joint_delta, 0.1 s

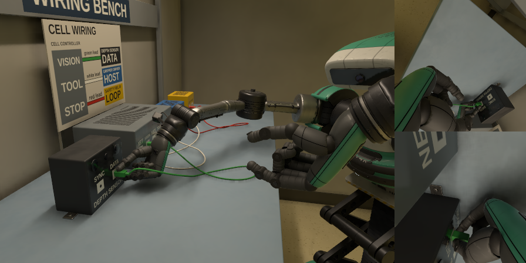R joints 118 19 -93 54 -99 44 19, 871 -76 56, 93 36 -3, -3 -1 -100, 0, tips 13 41 122, 15 62 126, 7 45 63, -10 43 56, -22 42 51. L joints 143 59 -98 71 129 -71 145, 702 280 216, 65 -76 -4, 5 -1 100, 15, tips 15 -25 124, 15 -69 126, 7 -43 74, -10 -40 66, -22 -39 60. Torso joints 77. Base. Camera 905 621 370, -31 -90 -30, -95 32 0

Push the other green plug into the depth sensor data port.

R498490507471505493480501t506526487i507464482r500500500l500500500 L498498499499500501499501t500500500i500499500m500500500r500500499l500500500
